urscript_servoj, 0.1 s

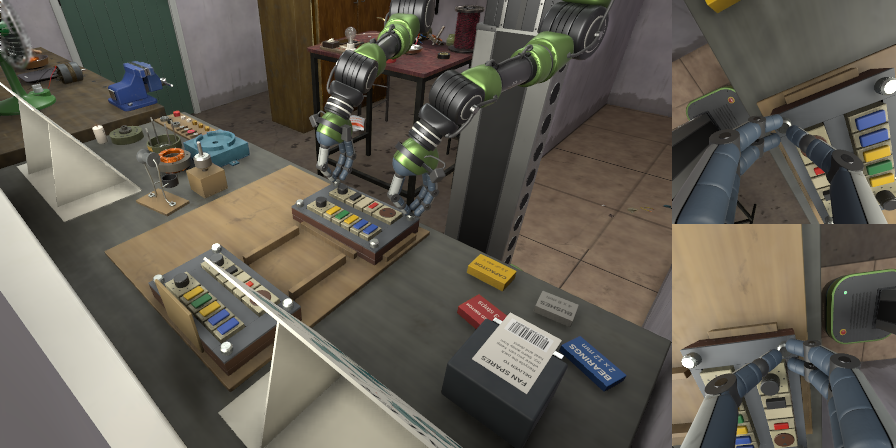R joints -16 7 78 -15 -48 -156, 557 -106 75, -1 0 -100, -100 3 1, 4, tips 0 -11 145, 12 11 146, -12 11 146. L joints -11 6 79 15 -48 156, 553 111 75, -1 0 -100, 88 -47 -1, 4, tips 0 11 145, 12 -10 147, -12 -11 146. Torso joints 841. Base. Camera 1167 508 558, -57 -58 -59, -70 72 -3
servoj([-0.2830, 0.1251, 1.3631, -0.2693, -0.8377, -2.7182]) # right
rq_move(246) # right
set_thumb([0.000, -0.011, 0.145]) # right
set_index([0.012, 0.011, 0.146]) # right
set_middle([-0.012, 0.011, 0.146]) # right
servoj([-0.1854, 0.1132, 1.3783, 0.2615, -0.8421, 2.7290]) # left
rq_move(246) # left
set_thumb([0.000, 0.011, 0.145]) # left
set_index([0.012, -0.010, 0.147]) # left
set_middle([-0.012, -0.011, 0.146]) # left
set_torso([0.841])
set_base([0.000, 0.000, 0.0000])

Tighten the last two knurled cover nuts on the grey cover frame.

servoj([-0.2764, 0.1227, 1.3418, -0.2552, -0.7974, -2.7378]) # right
set_index([0.012, 0.010, 0.147]) # right
servoj([-0.1895, 0.1138, 1.3535, 0.2529, -0.8054, 2.7461]) # left
rq_move(247) # left
